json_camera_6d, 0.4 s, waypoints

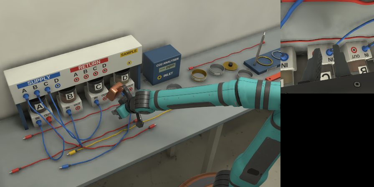R -107 77 1387, -57 19 80, -63 52 -57, 21. Camera 1056, 1 -74 -67
{"arm": {"position": [-0.107, 0.077, 1.387], "rotation": [0.528, 0.832, 0.171, -0.633, 0.520, -0.574], "gripper": 0.021}}

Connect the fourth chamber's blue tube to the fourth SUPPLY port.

{"arm": {"position": [-0.179, 0.151, 1.302], "rotation": [0.756, 0.582, 0.300, -0.210, 0.650, -0.730], "gripper": 0.021}}
